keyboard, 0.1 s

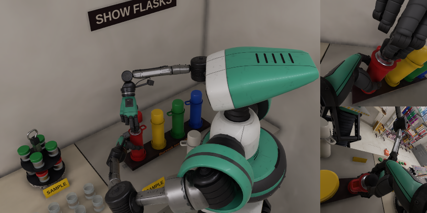R -146 900 1069, 0 100 1, 8 1 -100, 34, tips 15 20 124, 24 70 126, 6 69 125, -9 41 62, -20 39 56. L -146 1012 1069, 65 57 50, 61 0 -79, 52, tips 15 -13 125, 24 -80 125, 6 -81 125, -10 -43 56, -22 -42 51. Base. Camera 1116, -2 60 80, 100 3 0

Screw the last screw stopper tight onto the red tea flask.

R> e12 x15 ring -1 0 -3 L> x15
